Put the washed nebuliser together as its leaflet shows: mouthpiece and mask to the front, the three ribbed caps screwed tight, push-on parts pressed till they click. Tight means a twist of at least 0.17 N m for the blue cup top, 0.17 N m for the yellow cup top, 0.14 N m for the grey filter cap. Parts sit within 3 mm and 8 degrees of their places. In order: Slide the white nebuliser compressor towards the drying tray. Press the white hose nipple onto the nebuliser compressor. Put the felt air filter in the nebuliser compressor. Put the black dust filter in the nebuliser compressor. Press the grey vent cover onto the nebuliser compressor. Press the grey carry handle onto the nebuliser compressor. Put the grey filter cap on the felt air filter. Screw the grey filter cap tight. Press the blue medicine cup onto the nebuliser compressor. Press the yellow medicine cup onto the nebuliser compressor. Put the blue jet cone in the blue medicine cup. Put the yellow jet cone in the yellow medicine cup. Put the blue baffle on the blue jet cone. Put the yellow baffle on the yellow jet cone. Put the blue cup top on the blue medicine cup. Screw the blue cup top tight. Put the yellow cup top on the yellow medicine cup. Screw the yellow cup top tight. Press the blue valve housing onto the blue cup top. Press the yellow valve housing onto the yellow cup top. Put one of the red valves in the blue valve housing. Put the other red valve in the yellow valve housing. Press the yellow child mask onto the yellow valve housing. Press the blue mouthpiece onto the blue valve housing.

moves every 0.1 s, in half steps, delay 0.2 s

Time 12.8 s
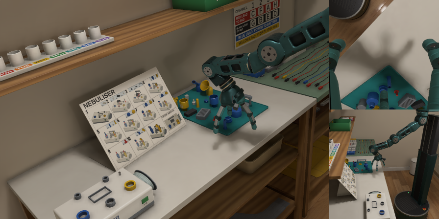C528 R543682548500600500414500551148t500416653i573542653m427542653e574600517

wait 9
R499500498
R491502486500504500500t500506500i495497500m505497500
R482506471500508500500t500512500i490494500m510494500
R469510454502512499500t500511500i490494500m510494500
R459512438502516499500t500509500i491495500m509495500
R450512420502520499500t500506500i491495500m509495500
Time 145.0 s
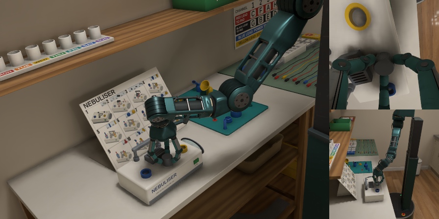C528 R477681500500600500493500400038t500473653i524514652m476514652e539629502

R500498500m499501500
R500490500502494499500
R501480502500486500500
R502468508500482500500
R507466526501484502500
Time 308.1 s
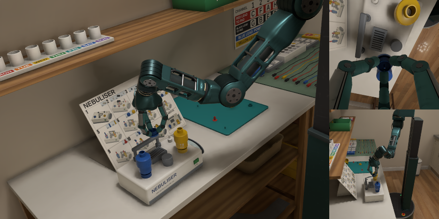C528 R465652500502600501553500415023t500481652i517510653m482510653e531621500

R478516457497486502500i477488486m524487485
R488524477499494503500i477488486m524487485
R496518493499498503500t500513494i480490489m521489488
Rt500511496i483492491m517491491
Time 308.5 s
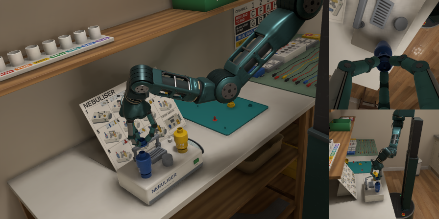C528 R459653488501600500564500423023t500482652i517510653m482510653e529616496

Ri483492491m518491490
Ri483492491m518491490
Ri483492491m518491490
R499504503496500498500i483492491m518491490
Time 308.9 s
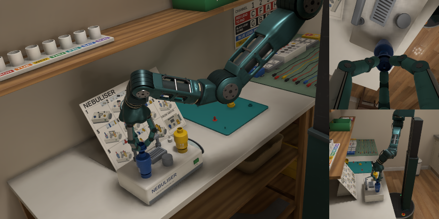C528 R459655487500600500564500423023t500481653i517510653m482510653e529617496

R497506507494500494500i483492491m518491490
R497512507495500496500i483492491m518491490
R499518503i483493491m518491490
R503520501i483493491m518491490
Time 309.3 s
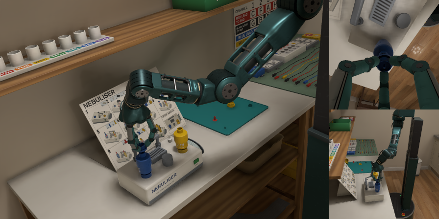C528 R458656488502600497564497423023t500481653i517510653m482510653e528616497

R502516499i483493491m518491490
R500514500i483493491m518491490
R500514500i483493491m518491490
R500516500i483493491m518491490
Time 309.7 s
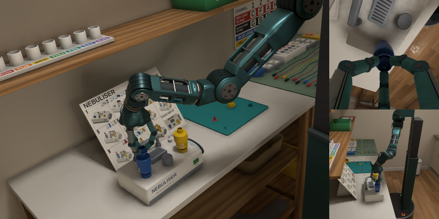C528 R458660488502600497564496423023t500481653i517510653m482510653e529618497

R500518500i482493491m518491490
R501522502t500512494i481492490m519491489
R501528502t500514493i479491489m520489488
R501534502t500516493i477490488m523488487
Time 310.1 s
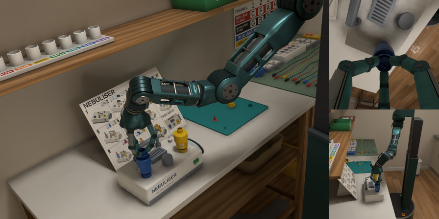C528 R458661488502600497564497423023t500481653i518510653m482510652e529618497

R500536500t500517491i477487486
R500538500i477487487
hold
hold
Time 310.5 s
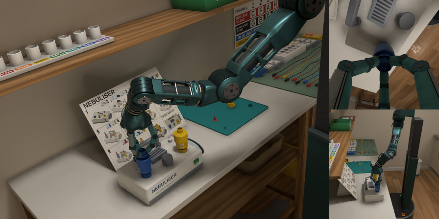C528 R458662488501600497564497423023t500482652i518510652m482510652e529618497

R500518500
R500504500t500513494i483490491m517490491
R500500500t500504498i494497497m506497497
R501498502t500499500i501500500m499500500
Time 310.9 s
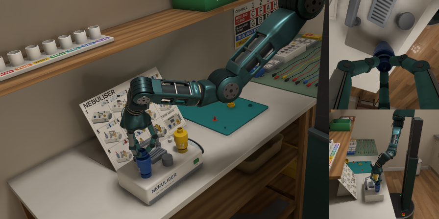C528 R458662488502600497564496423023t500482651i518510652m482510652e529618497

Rt500499500m499501500
Rt500498500i502501500m498501500
R500500500t500498500i502501500m498501500
Rt500495500i504502500m496502500
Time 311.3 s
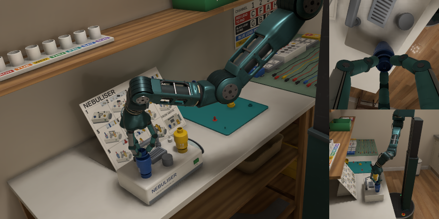C528 R458662488502600497564496423026t500479652i519511652m480511652e529618497

Rt500495500i504502500
hold
R500496500t500498500
R500484500
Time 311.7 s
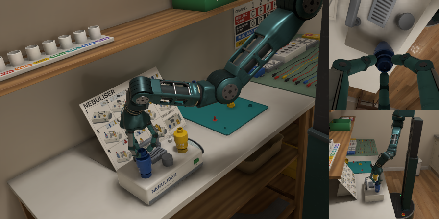C528 R458662488502600497564496423036t500474652i523513652m477513652e529618497

R501468502
R507454515502504499500
R516450535502508499500
R534468564503516498500
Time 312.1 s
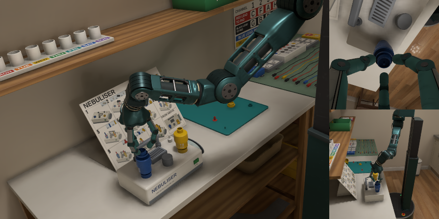C528 R459656489502600497563497423037t500473652i523513652m476514652e529617497

R550494589504524495500t500498501i502501500m499501500
R559514605504528495500
R560522611502528496500
R562526610502526496500
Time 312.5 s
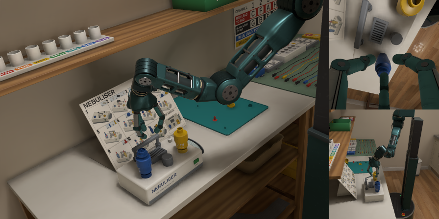C528 R466652503503600499553497415039t500472652i524514652m476514652e531621502

R564526609502526499500
R565526608502526499500
R567526609502524499500
R568528608502524499500
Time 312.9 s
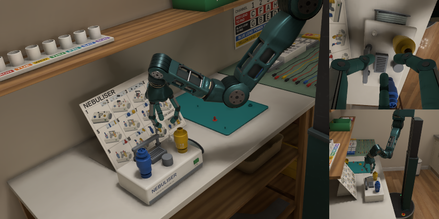C528 R480657526504600499535498407041t500472653i525514652m475514653e539631514

R569528606502522499500
R569526606502522499500
R568526604503522501500
R570528603503524501500
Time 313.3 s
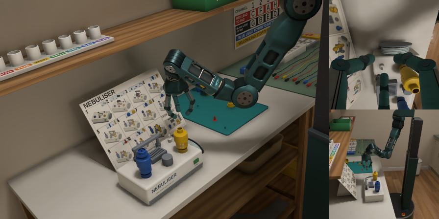C528 R494663549504600499519498402041t500472653i525514652m475514653e550639524

R571528602503522501500
R572528603503522501500
R572530603503522501500
R573532601503522501500
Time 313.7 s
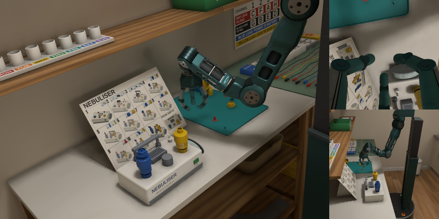C528 R511670574503600499500499400041t500471653i525514652m475514653e562643533

R575534600503522501500
R575534597504522502500
R576534599504522502500
R577534596503522501500
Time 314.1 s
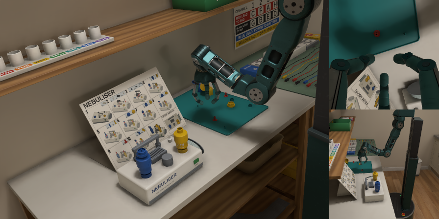C528 R527677595502600500484500401041t500471653i525514652m475514653e570645539

R577534596503522501500
R572536592503520501500
R565536584501518502500
R555536572500516500500
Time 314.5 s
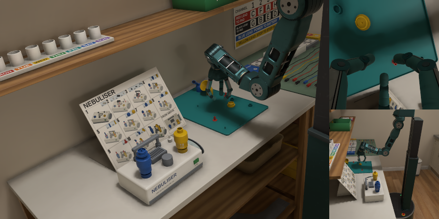C528 R543684615501600500469500405041t500471653i525514652m475514653e574643546

R543536556500512500500
R528534534502508499500
R515530517503504501500
R504518507
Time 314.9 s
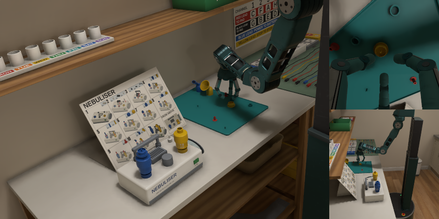C528 R552691627500600499461499408041t500471653i525515652m475514653e575641552

R501508502
hold
hold
R499510498
R501520497
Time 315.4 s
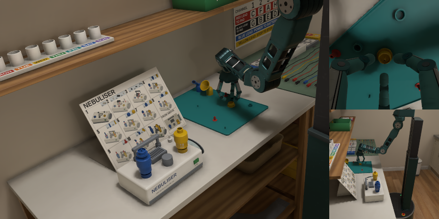C528 R554694628500600500460500409041t500471653i525515652m475514653e576641553

R501524497
R502524499t500504500i498499500m503499500
R500520500t500506500i496498500m504497500
R500514500t500506500
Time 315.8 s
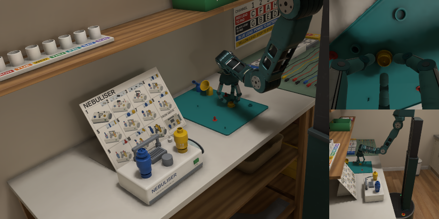C528 R554698628500600500460500409041t500471653i525515652m475514653e576641553

R500506500t500506500i496498500m505497500
Rt500506500i496498500m505497500
R500500500t500506500i496498500
Ri496497500m502499500
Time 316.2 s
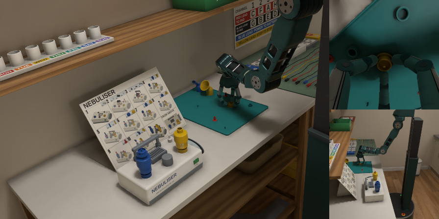C528 R554701628500600500460500409029t500479653i521512652m480511653e576641553

Rt500503498i496498498m505497498
Rt500506496i492495496m509495495
R500498500t500510494i487493493m514492492
R500484500t500516492i481489489m520489488
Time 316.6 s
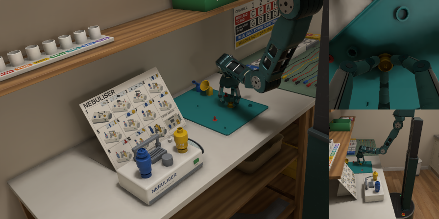C528 R554701628500600500460500409025t500481653i519511653m482511653e576641553

R498468497t500517492i479488488m521488488
R489450486499496498500i479488488m522488487
R478440471501490497500
R463440450501482497500
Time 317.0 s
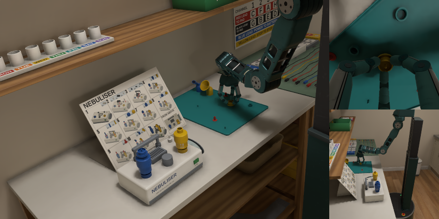C528 R553698628500600500460500409023t500483652i519511652m482510652e576642552

R450446430501474497500
R443452418499470498500
R441456414499470498500
R441460414497470499500
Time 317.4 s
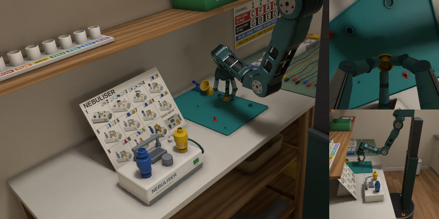C528 R546685618502600501471502404023t500483652i519511652m482510652e575644546

R441462412497472499500
R443464410496472500500
R445464409496470500500
R445464409496470500500
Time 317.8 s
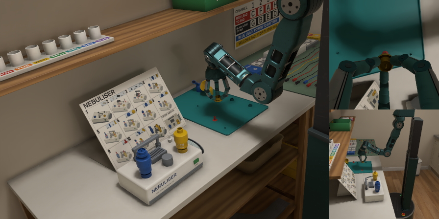C528 R534676600502600502492502400023t500483652i519511652m482510652e574646538

R446464407496470500500
R446466407497470502500
R447466408497470502500
R448468407497468502500t500515493i478489488m522488487
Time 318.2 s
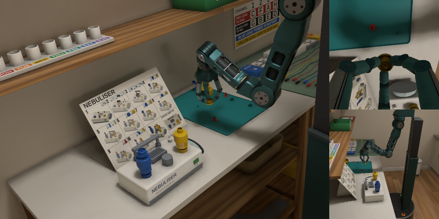C528 R522669580502600500514500401023t500483652i519511652m482510652e571646533

R447468406499468503500i478489488m522488487
R449468405499468503500i478489488m522488487
R451468404499470503500i478489488m522489487
R452470403498470501500i478489488m522489487
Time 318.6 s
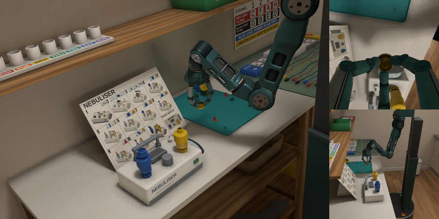C528 R511662560501600500537500407022t500483652i519511652m483510652e566645528

R452470403498468501500i478489488m522489487
R453472404498468501500i478489487m522489487
R456474408498470501500i478489487m522489487
R461484416500474500500i478489487m522489487
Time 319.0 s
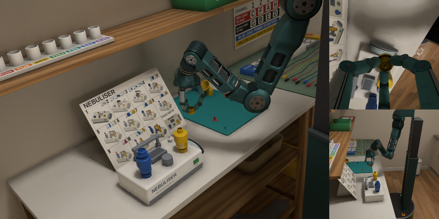C528 R500655537500600500559500419022t500483652i519511652m483510652e557642520

R467496431500478500500i478489488m522489487
R477512455498486501500i479490488m522489487
R488522477498492501500i478490488m522489487
R498518492i478490488m522489487
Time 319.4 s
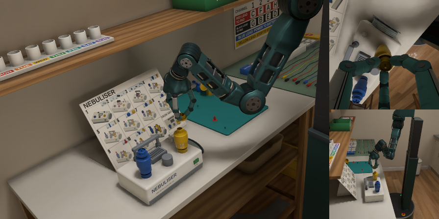C528 R492652521500600501573500432022t500483652i519511652m483510652e553640514

Ri478490488m522489487
Ri478490488m522489487
R500500500i478490488m522489487
Ri478490488m522489487
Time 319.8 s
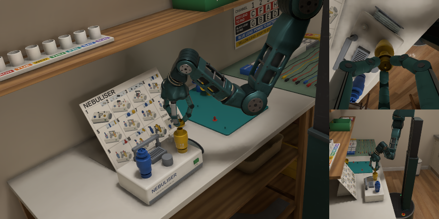C528 R491655519500600500574500433022t500483652i519511652m483510652e554641514

R498506501i478490488m522489487
R497510502i478490488m522489487
R497514502i478490488m522489487
R498516501i478490488m522489487
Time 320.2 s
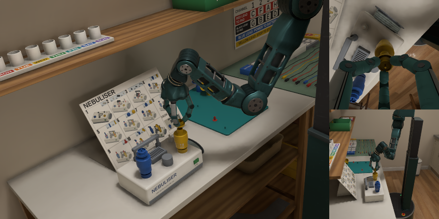C528 R491656519500600500574500433022t500483652i519511652m483510652e554641514

R500516500i478490488m522489487
R500514500i478490488m522489487
R500512500i478490488m522489487
R500514500i478490488m522489487
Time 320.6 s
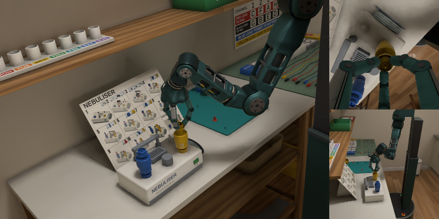C528 R490659519500600500574500433022t500483652i519511652m483510652e556642514

R500514500i478490488m522489487
R500516500i478490488m522489487
R500520500i478490488m522489488
R500526500499500498500i478490488m522490488
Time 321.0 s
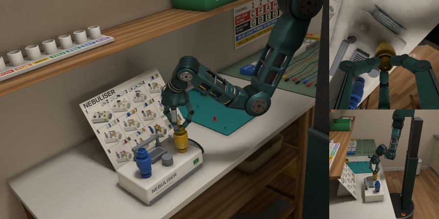C528 R490661519500600500574500433022t500483652i519511652m483510652e557642514

R500530500t500516492i480488489
R498534501
hold
hold
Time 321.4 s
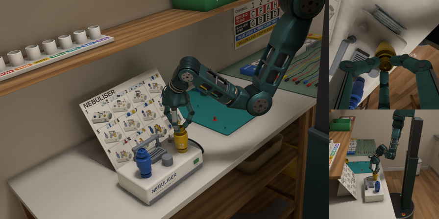C528 R490662519499600500574501433022t500483652i519511651m483510651e557642514

R498516501
R498502501t500512494i484491493m516491492
R498500501t500504498i494497498m506497498
R500498500t500499500i500500499m499500500
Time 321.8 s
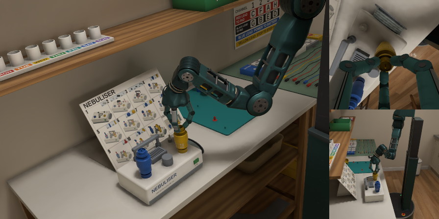C528 R490662519500600499574500433022t500483652i519511651m483510651e557642514

Rt500498500i501500499
Rt500498500i501500499m499501499
Rt500498500i501501500m499501500
Rt500494500i504502501m496502500
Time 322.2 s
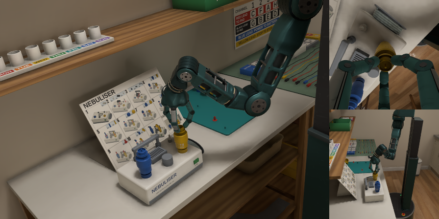C528 R490662519500600500574500433026t500481652i521512651m481511652e557642514

Rt500493500i505503501m495503500
Rm497502501
R500498500i502501501m498501501
R500486500i499500501
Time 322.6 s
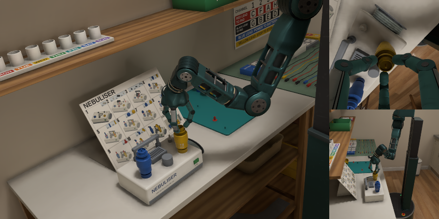C528 R490662519500600500574500433036t500474652i524514652m478513651e557642514

R501470502
R503454510500502500500i498499500
R509452523500508500500t500502500i498499500m502499500
R521478550500516500500t500504500i496497500m504498500
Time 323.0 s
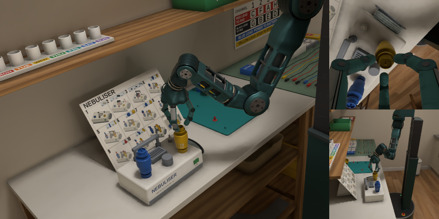C528 R490657519500600500574500433038t500473652i525514653m476514652e554641514

R532512576500522500500m504498500
R541532590500526500500t500504500i496498500m504497500
R541540590500528500500t500504500i496497500m504498500
R540542588502530499500t500501500i498499499m502499499
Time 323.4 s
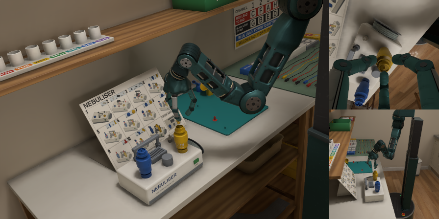C528 R494654529500600500567500426032t500476652i521512653m479512653e555641518

R541542587501528497500t500506498i491495496m509495496
R541542587501528497500t500501500i498499500m502499500
R541544587502528499500t500506498i492495497m508495497
R541544587502528499500t500499501i502501502m497502502
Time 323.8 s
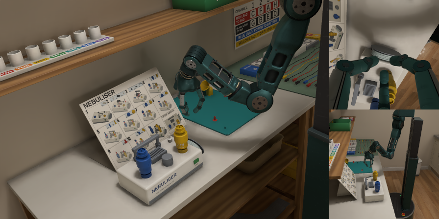C528 R503662548500600499550499413022t500480652i517510651m484509651e563645524

R543544586502526499500t500503499i496498498m504498498
R545544585504526500500t500498501i504502502m495503502
R545546582504528500500t500498501
R545548582503528501500m496502502
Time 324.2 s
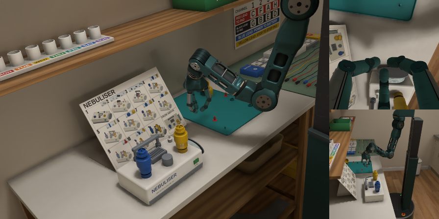C528 R512672566501600499532499405015t500483651i513508651m487508651e570646528

R544548581503528501500
R545548578503528501500
R543546575501526502500
R536546563500522500500
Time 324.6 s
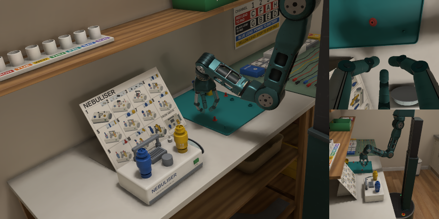C528 R523683586501600500509500400021t500481652i516509652m484509652e575647532

R528546546500516500500
R517542527500510500500
R507532512
R502518503503502501500
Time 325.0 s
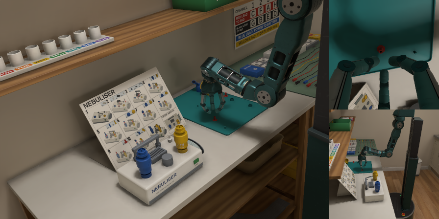C528 R530693598500600499495499400021t500481652i516509652m483510652e576647535

hold
R499500498500500500500
hold
R500502500
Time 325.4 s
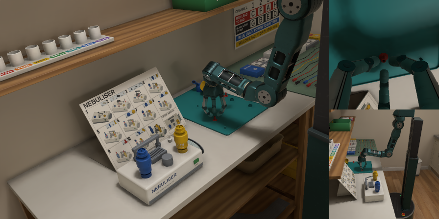C528 R530696599500600500493500400021t500481652i516509652m483510652e576647535

R498508501
R497516499
R497520499
R498520501t500502500i498499500m502499500
